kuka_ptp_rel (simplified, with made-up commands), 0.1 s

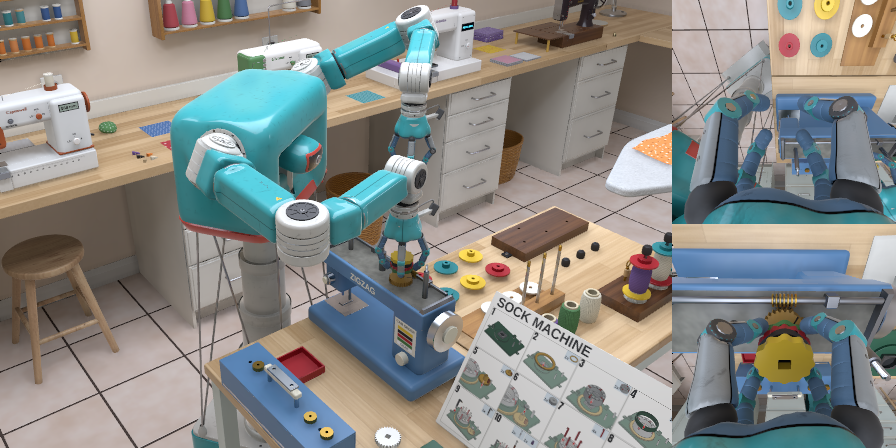R joints 73 53 -64 111 -93 93 -30, 423 -185 255, 1 0 -100, 21 -98 0, 45, tips 0 -29 123, 30 0 123, 0 29 123, -29 0 123. L joints 110 50 -87 114 -67 79 94, 367 107 362, 0 0 -100, 98 19 1, 41, tips 0 27 123, 28 0 124, 0 -27 123, -28 0 123. Torso joints 503. Base. Camera 702 -1425 1058, -29 83 -49, 95 33 0

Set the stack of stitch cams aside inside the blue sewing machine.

R: PTP_REL {A1 0.78, A2 0.28, A3 0.61, A4 0.05, A5 1.03, A6 0.75, A7 0.08}
R: GRIP(30.5)
